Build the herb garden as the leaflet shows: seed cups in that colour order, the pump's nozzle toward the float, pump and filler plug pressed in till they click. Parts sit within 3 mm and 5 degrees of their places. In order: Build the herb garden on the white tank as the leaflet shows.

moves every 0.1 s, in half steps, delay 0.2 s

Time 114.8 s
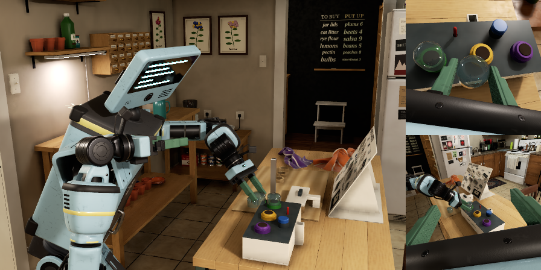C514 R478574522578506562562485423110e426645470 L544643590555572457438500422048e510609689

hold
hold
L502500502
hold
L506504496500500498500
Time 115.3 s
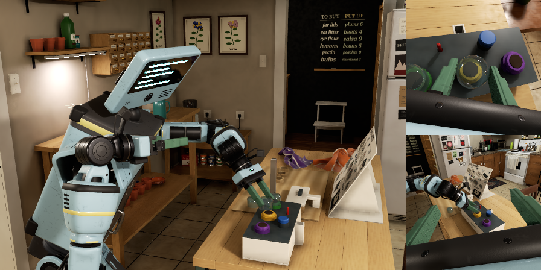C514 R477574522578506562562485423110e426645469 L549644581552571452433499426048e512609683

L510506492
L510510494
L508514496
L504516498
L500516500
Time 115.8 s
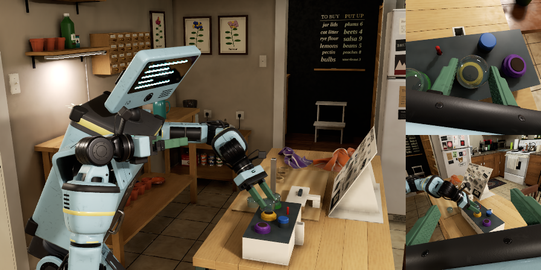C514 R477574522578506562562485423110e426645469 L551645580552571452433500426048e512610682

L500514500
L500514500
hold
hold
L500504500498500500514
